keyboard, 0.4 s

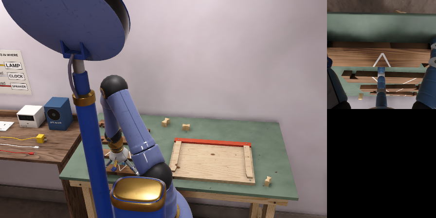R -235 1037 1227, 4 96 28, -79 -14 60, 138, tips 0 -113 126, 93 56 131, -9 5 147. Base. Camera 1051, -2 50 86, 100 3 0

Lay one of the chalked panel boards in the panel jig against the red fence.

> r27 x16
